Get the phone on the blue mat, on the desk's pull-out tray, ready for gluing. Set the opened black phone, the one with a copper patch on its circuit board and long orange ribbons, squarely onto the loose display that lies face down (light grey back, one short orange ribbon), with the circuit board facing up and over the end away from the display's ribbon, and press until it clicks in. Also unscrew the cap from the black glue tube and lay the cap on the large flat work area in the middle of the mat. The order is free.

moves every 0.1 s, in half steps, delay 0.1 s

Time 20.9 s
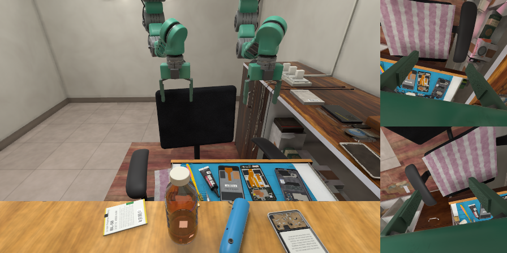C530 R485576440500600500600500499104e459534528 L568576430500600500600500499104e573537521

hold
B500500494
B500502480
B500504462
B500505448
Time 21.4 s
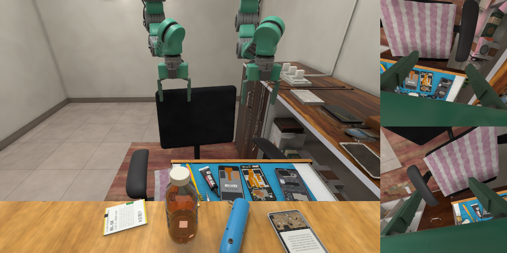C530 R482576441500600500600500495104e459534530 L564576428500600500600500495104e573537520

B500505441
B500504444
B499503455
B499502472
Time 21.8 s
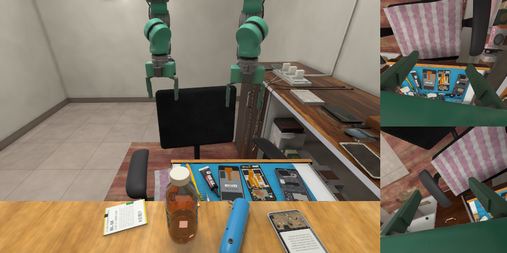C530 R469576448500600500598500479104e460534539 L547576421500600500598500479104e571537510

hold
hold
hold
hold
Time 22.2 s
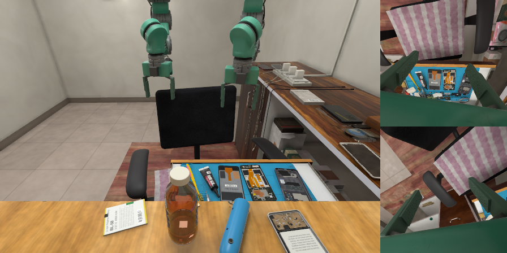C530 R467576450500600500597500475104e461534542 L544575421500600500597500475104e570537508

hold
hold
R494490492 L502492486500496500488
R486476485 L505484469500492500477
R473452466 L511468439500486500500
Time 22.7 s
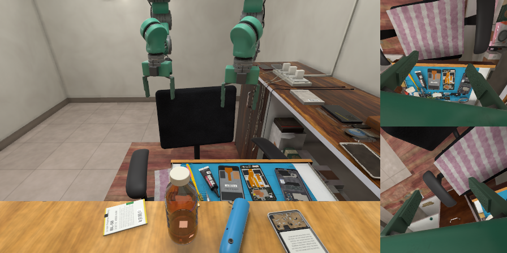C530 R466575449500600500597500476104e461533541 L544575419500600500597500477104e570537507

R464436453 L516458417500482500474
R458422445 L519450400500480500500
R455418444 L521448395500480500500
R454416445 L521446395500482500500
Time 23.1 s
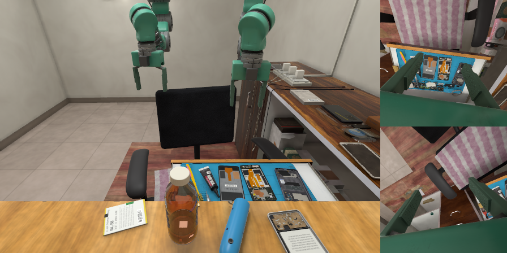C530 R459562440500600500597500476104e460528532 L547567403500600501599500489079e568532494

R453418443e488428437 L521446395497484499500e496470440
R453416443 L520446397497486499500
R454418445e492456464 L519452405500490500500e498432412
R456422446 L515460424502494499500
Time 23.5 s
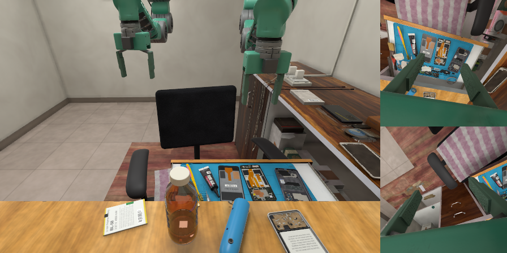C530 R450546430500600500597500476104e458516520 L551557383500600500600500499078e566523475

R460426448 L510472451500496500500
R466442461 L503488479
R477462475 L501496493498498501500
R490484489 L500502500
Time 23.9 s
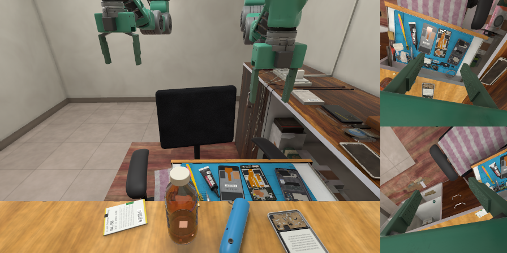C530 R442533420500600500597500476104e455505508 L553552374500600501600500502078e566513464

R498494496
hold
hold
R500502500 L500502500
R500512500e500512500 L500512500e500512500
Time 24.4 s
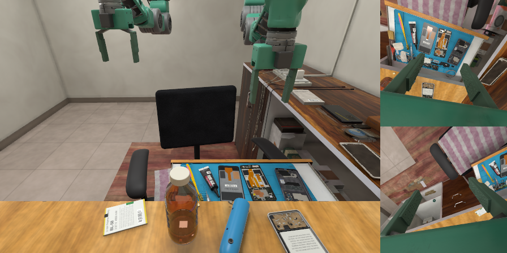C530 R442531419500600500597500475104e454503506 L553552374500600500600500502078e566513464

R500526500e500526500 L500524500e500526500
R500540500e500540500 L500538500e500540500
R500550500e500548500 L500548500e500548500
R500558500e500556500 L500560500e499554503
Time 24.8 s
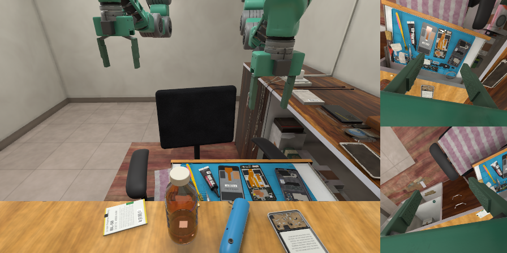C530 R442537419500600500597500475104e454508506 L553558374500600500600500502078e566518464

R500558500e500556500 L500558500e499554503
R500556500e500556500 L500556500e501552502
R500550500e500550500 L500548500e500550500
R500548500e500548500 L500548500e500550500
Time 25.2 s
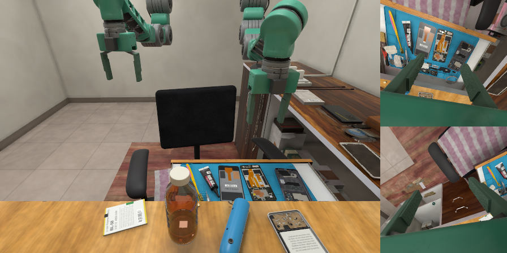C530 R442548419500600500597500476104e454518506 L553569374500600500600500502078e566528465

R498548501e500550500 L500550500e500550500
R498548501e500550500 L500550500e500550500
R500550500e500550500 L500550500e500550500
R502550499e500548500 L500548500e500548500
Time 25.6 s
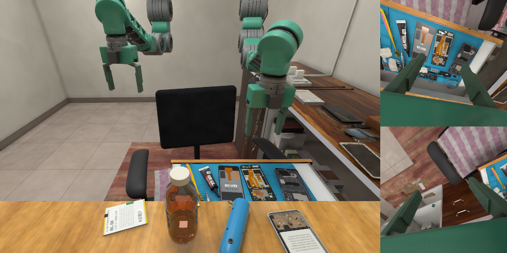C530 R441558419500600500597500475104e454528506 L553578374500600500600500502078e566538465

R500548500e500548500 L500548500e500548500
R500546500e500548500 L500548500e500548500
R500546500e500546500 L500546500e500548500
R500542500e500542500 L500540500e500544500
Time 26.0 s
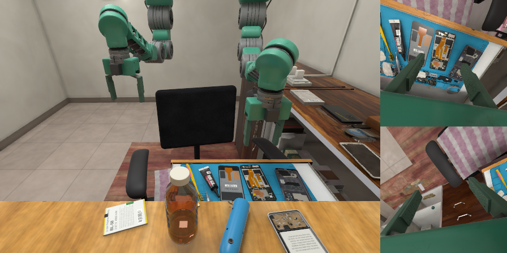C530 R441567419500600500597500475104e454538506 L553588374500600500600500502078e566547465

R500530500e500532500 L500528500e499536498
L500514500
Re500504500 Le499508498
hold
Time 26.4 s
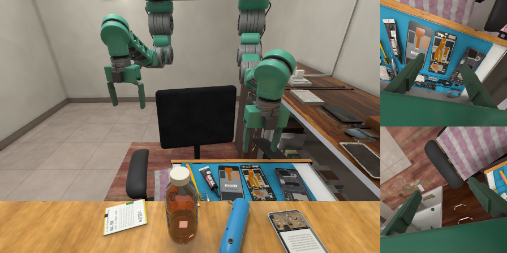C530 R441572419500600500597500475104e454544506 L553593374500600500600500502078e566554464

hold
hold
L501530493
L500558487
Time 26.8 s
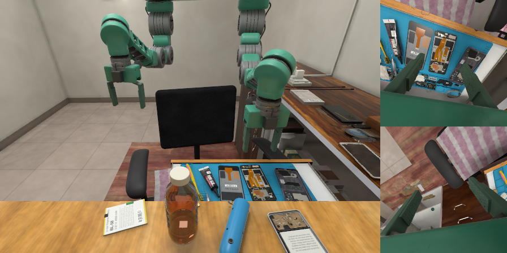C530 R441572419500600500597500475104e454544506 L553593374500600500600500502078e566554464

L500578482500498500500
L500576482
L500576482498496501500
L500572482
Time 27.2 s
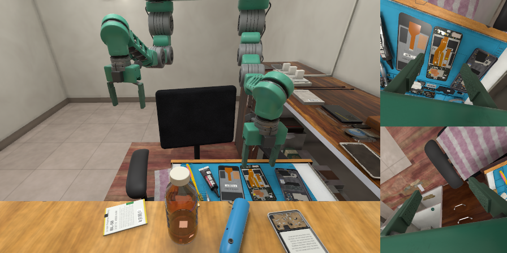C530 R441572419500600500597500475104e454544506 L553607371500600501600500503078e566557463

L502558486
L502540490
L499524494
L499516498
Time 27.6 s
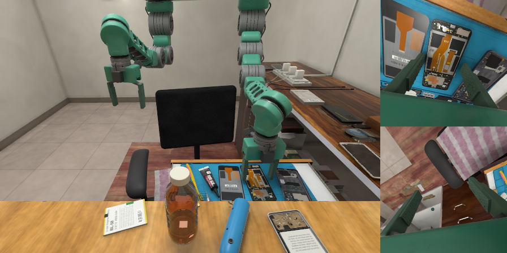C530 R441572419500600500597500475104e454544506 L553618368500600500600500504078e566558462

L500508500
L504504500
L506500499
L507502501
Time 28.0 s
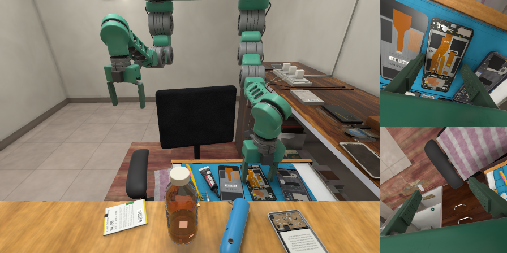C530 R441572419500600500597500475104e454544506 L553619368500600500600500504078e566558462

L504504500
L503506501
hold
hold
L500504500500500500484
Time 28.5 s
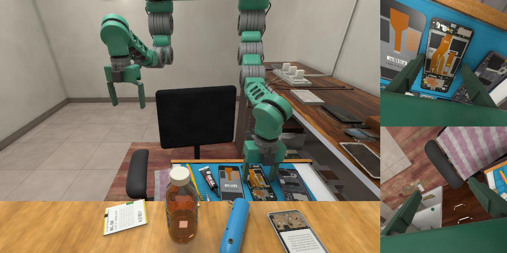C530 R441572419500600500597500475104e454544506 L554619368500600500600500505078e567558462

hold
hold
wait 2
L500502500500500500500
L500502500
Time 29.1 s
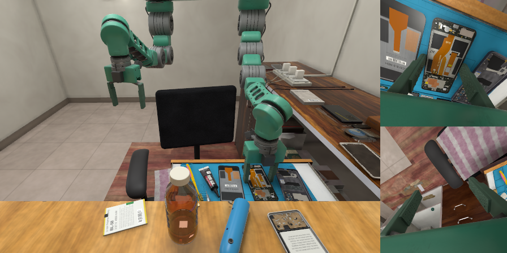C530 R442572419500600500597500475104e454544506 L554620368500600500600500505072e567558462

hold
hold
hold
L500500500
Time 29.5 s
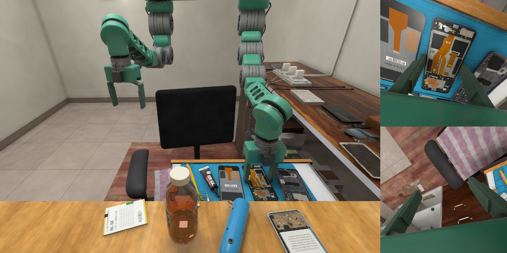C530 R442572419500600500597500475104e454544506 L554620368500600500600500505071e567558462

L500496500
L500488500
L500480500
L499480498
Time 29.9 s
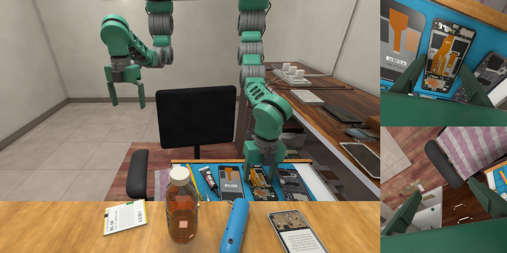C530 R441572419500600500597500475104e454544506 L554619368500600500600500505071e567558462

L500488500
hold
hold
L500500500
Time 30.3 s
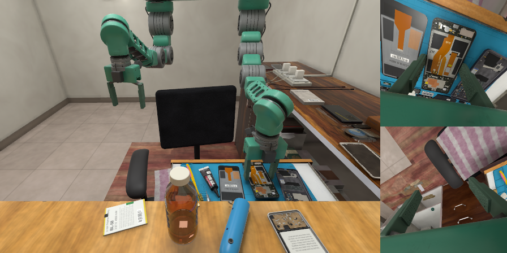C530 R441572419500600500597500475104e454544506 L554616368500600500600500505071e567558462

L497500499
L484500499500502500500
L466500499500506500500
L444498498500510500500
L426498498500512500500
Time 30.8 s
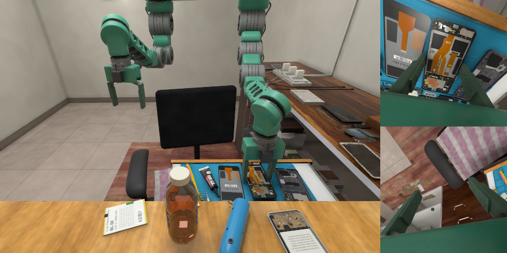C530 R442572419500600500597500475104e454544506 L551616368500600500600500503071e566557462

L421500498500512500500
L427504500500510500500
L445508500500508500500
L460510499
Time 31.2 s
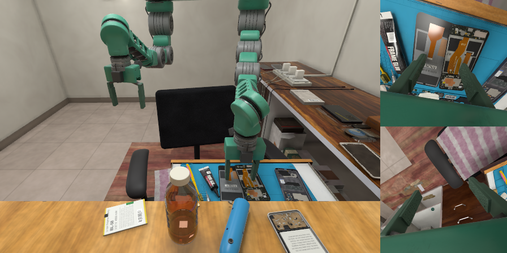C530 R441572419500600500597500475104e454544506 L537616368500600500600500495072e559554460

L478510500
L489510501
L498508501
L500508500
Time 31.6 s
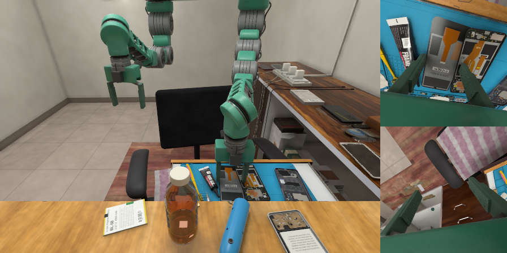C530 R441572419500600500597500475104e454544506 L531618368500600500600500494071e557553459

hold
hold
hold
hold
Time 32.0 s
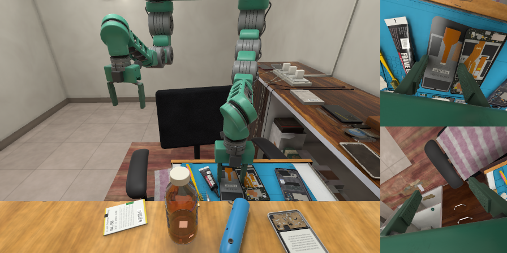C530 R441572419500600500597500475104e454544506 L531619368500600500600500494062e557553459

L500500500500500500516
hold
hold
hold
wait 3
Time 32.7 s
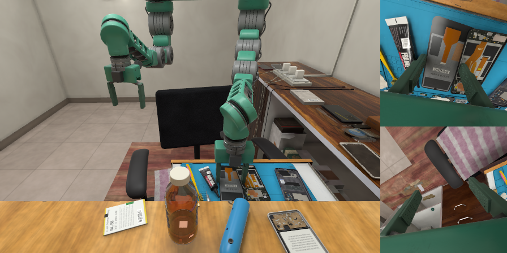C530 R441572419500600500597500475104e454544506 L531619368500600500600500494075e557553459

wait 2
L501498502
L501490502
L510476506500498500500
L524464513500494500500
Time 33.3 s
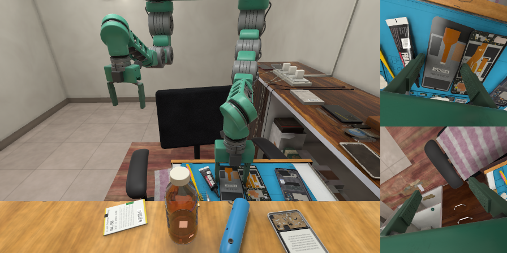C530 R441572419500600500597500475104e454544506 L531618368500600500600500494078e557553459

L547462524500488500500
L565466533500484500500
L565472533500484500500
L551478527501488502500
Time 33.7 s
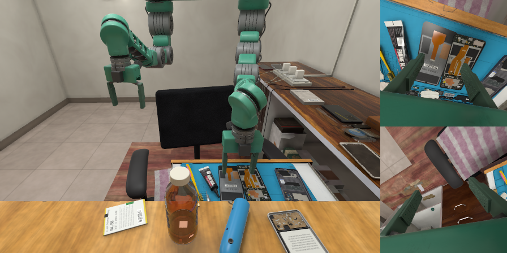C530 R441572419500600500597500475104e454544506 L539611372500600500600500500078e561558464

L529486515501492502500
L512494506
hold
L500500500
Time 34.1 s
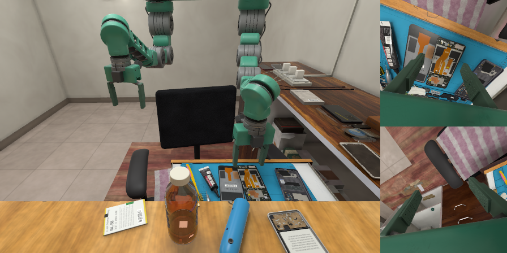C530 R442572419500600500597500475104e454544506 L546608375499600500600501507078e564561467

hold
L503504496
L506514484500504500500
L510524471501506502500
L512528461501506502500
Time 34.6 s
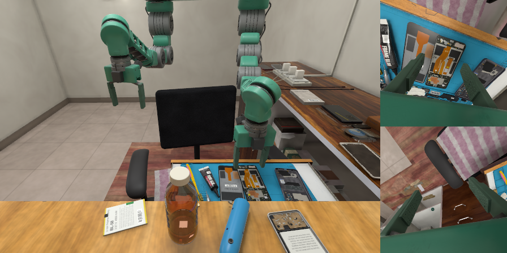C530 R441572420500600500597500475104e454544506 L547610374499600500600501505078e564561466

L511530464499506503500
L506532475
L503532488
L500526496
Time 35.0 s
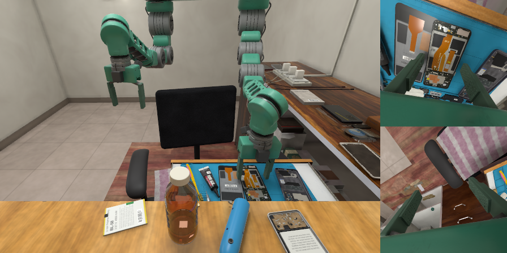C530 R442572419500600500597500475104e454544506 L549616368498600500600502502078e565557461

L499518498
L500512500
hold
hold
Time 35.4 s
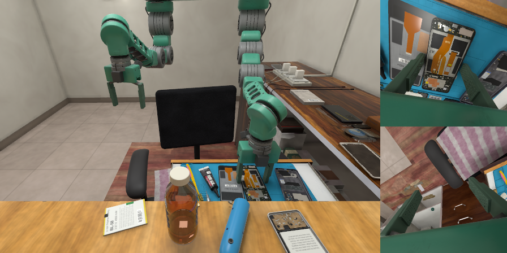C530 R441572419500600500597500475104e454544506 L549619367498600500600502502078e565557461

L501502502500500500484
hold
hold
hold
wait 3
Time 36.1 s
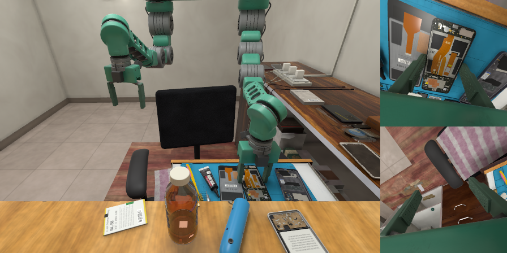C530 R441572419500600500597500475104e454544506 L549619367498600500600502502071e565557461

hold
hold
hold
hold
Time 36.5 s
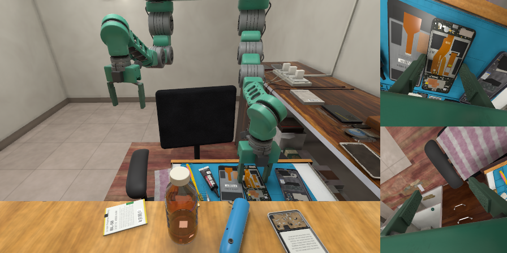C530 R441572419500600500597500475104e454544506 L549619367498600500600502502071e565557461

L500494500
L500490500
L499482498
L499480498
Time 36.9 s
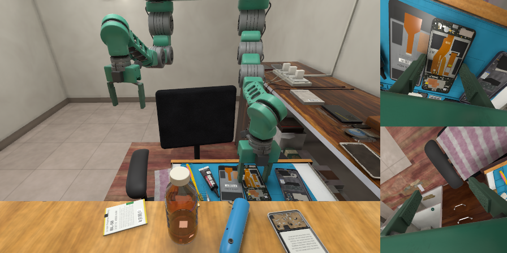C530 R441572419500600500597500475104e454544506 L549619368498600500600502502070e565557461

L499484498
L500492500
hold
hold
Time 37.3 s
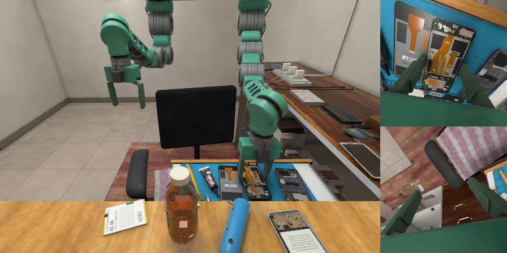C530 R441572419500600500597500475104e454544506 L549616367498600500600502502070e565557461

hold
L512500501501498497500
L521500503
L527500505500496496500
L527500505
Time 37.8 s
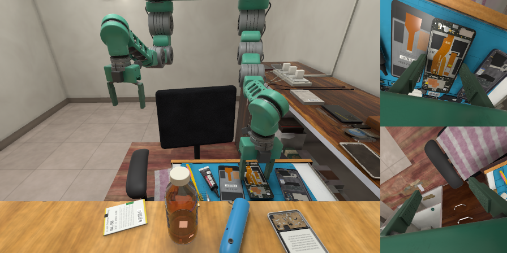C530 R441572419500600500597500475104e454544506 L551616368499600500600501503070e565557461

L517500503
hold
hold
hold
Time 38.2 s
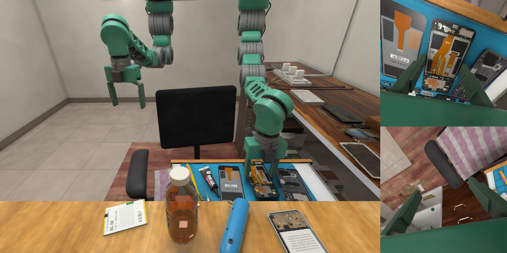C530 R442572419500600500597500475104e454544506 L554616368500600500600500504070e567558462

L482500500500502500500
L464500499500506500500
L439500498500510500500
L424502499500512500500
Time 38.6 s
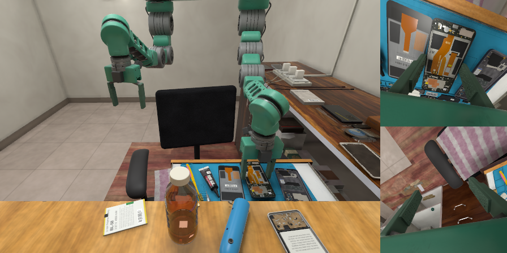C530 R442572419500600500597500475104e454544506 L550616368501600500600499502070e565557461

L421502498500512500500
L430504498500512500500
L446506499
L462508498498504501500
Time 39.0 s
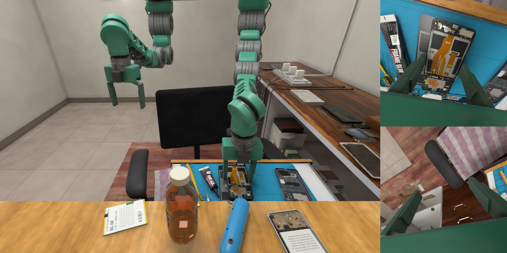C530 R441572419500600500597500475104e454544506 L536617368501600501600499494070e559554460

L478512500
L491510500
L498508501
L500506500
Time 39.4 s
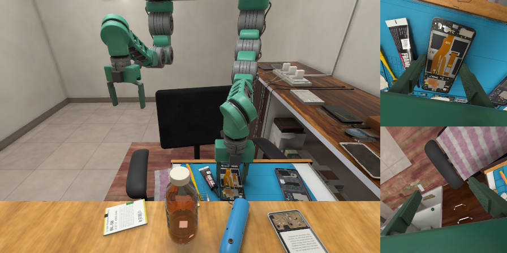C530 R441572419500600500597500475104e454544506 L532619368500600500600499493070e557553459

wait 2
L502510504502500499500
L503516505
L503524510
L504532513504500498500
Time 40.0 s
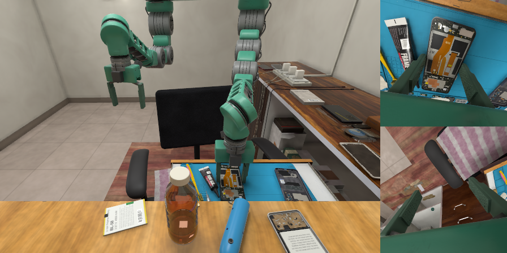C530 R442572419500600500597500475104e454544506 L532619368500600500600500493070e557553459

L505540515
L505548520
L506554522
L507560523
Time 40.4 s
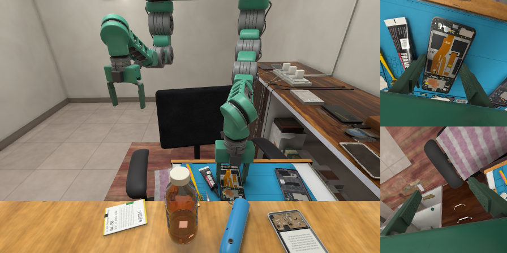C530 R442572419500600500597500475104e454544506 L532619368500600499600500493070e557554460

L507558523505500497500
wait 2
L506542517
L503526512504500498500
L501512506
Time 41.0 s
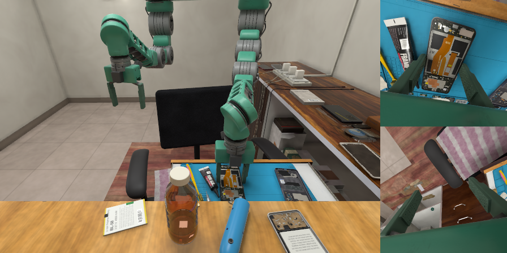C530 R442572419500600500597500475104e454544506 L532619368500600500600500493070e557554459

L501500502502500499500
L503494501
L507490501500500500500
L514488498
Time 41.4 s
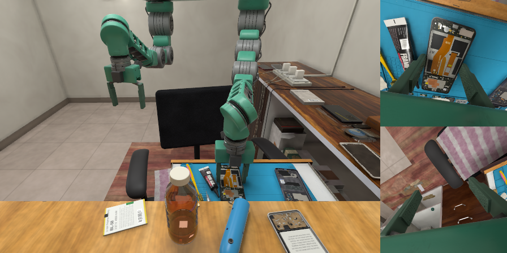C530 R441572419500600500597500475104e454544506 L532619368500600500600500493070e557553459

L519492498
hold
hold
hold
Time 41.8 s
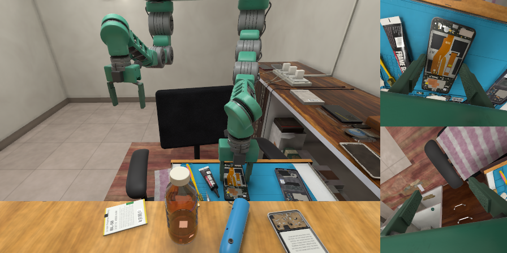C530 R442572419500600500597500475104e454544506 L535618368500600500600500493070e558554459

hold
hold
L502504499
L502510499
L502510499
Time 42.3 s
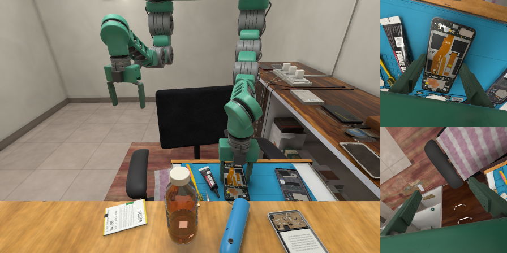C530 R441572419500600500597500475104e454544506 L535618368500600500600500493070e558554459

L500506500500500500510
hold
hold
hold
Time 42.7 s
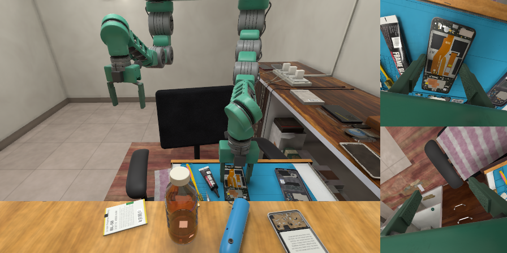C530 R441572419500600500597500475104e454544506 L535619368500600500600500493070e558554459

hold
hold
L500500500
L500486500
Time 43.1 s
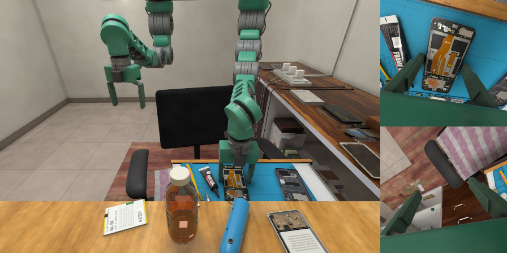C530 R441572419500600500597500475104e454544506 L535619368500600500600500493081e558554459

L500466500
L499434498
L499410498
L499394498
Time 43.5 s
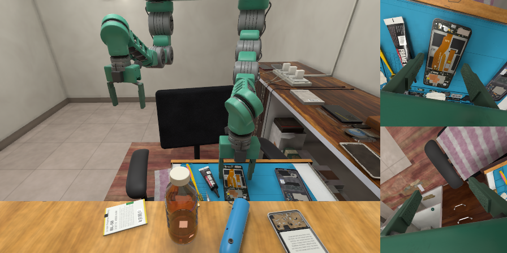C530 R441572420500600500597500475104e454544506 L535613368500600500600500493081e558553459

L500392500
L500390500
L498394501
L498402501
